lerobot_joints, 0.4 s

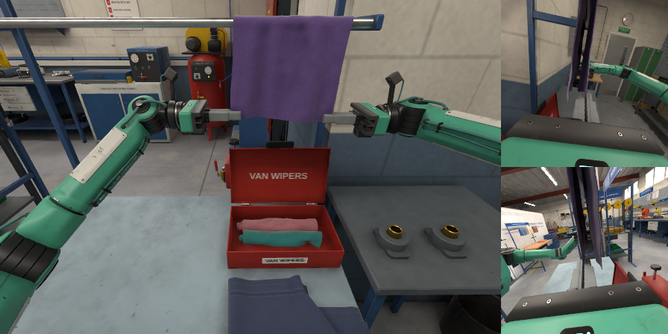R joints 107 48 -106 74 13 66 89, 691 -188 424, -1 100 1, 100 1 0, 2. L joints 71 27 -43 80 -50 58 129, 686 33 433, 1 -100 0, -100 -1 0, 2. Torso joints 609. Base. Head 0 30. Camera 147 -1 605, 86 0 -51, 0 -100 0
{"right_j1.pos": 106.5, "right_j2.pos": 47.6, "right_j3.pos": -106.2, "right_j4.pos": 74.0, "right_j5.pos": 12.6, "right_j6.pos": 66.0, "right_j7.pos": 88.6, "right_grip.pos": 2, "left_j1.pos": 70.8, "left_j2.pos": 27.3, "left_j3.pos": -42.6, "left_j4.pos": 80.4, "left_j5.pos": -50.0, "left_j6.pos": 58.2, "left_j7.pos": 128.8, "left_grip.pos": 2, "t1.pos": 609.5, "forward.pos": 0.0, "left.pos": 0.0, "turn_left.pos": 0.0, "pan.pos": -0.1, "tilt.pos": 30.1}

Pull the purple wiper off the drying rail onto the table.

{"right_j1.pos": 108.2, "right_j2.pos": 51.6, "right_j3.pos": -106.6, "right_j4.pos": 81.1, "right_j5.pos": 12.3, "right_j6.pos": 62.9, "right_j7.pos": 88.7, "right_grip.pos": 0, "left_j1.pos": 68.7, "left_j2.pos": 29.5, "left_j3.pos": -41.5, "left_j4.pos": 87.0, "left_j5.pos": -51.6, "left_j6.pos": 55.9, "left_j7.pos": 131.9, "left_grip.pos": 0, "t1.pos": 609.3, "forward.pos": -0.1, "left.pos": 0.0, "turn_left.pos": 0.0, "pan.pos": -0.1, "tilt.pos": 30.2}
